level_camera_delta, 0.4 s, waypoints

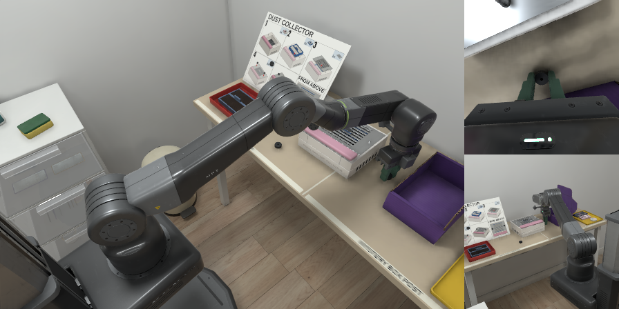R 427 750 606, 0 100 0, 92 0 38, 23. Camera 765, -5 72 70, 100 7 0

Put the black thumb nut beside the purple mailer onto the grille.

R490428516501449500486
